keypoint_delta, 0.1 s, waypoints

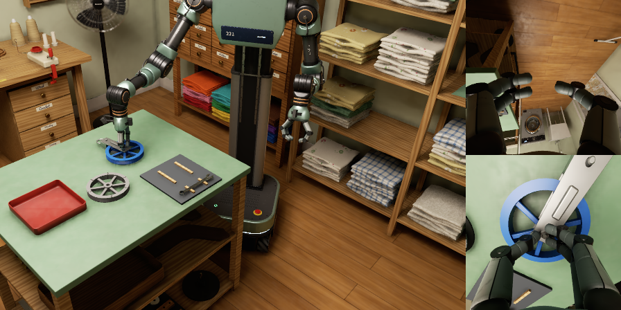R -422 1035 1583, 0 100 -1, 2 1 100, 6, tips 0 -13 145, 12 11 147, -12 10 147. L 288 950 1521, -8 93 -37, 79 -17 -59, 32, tips 0 25 129, 12 -24 131, -12 -24 130. Base. Camera 1087, 2 56 83, 100 -4 0

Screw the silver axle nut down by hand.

R500499500516500500487500503t500498500i500502500m500503500 L501500500504499498497501503t500500500i500499500m500499500 B500500500
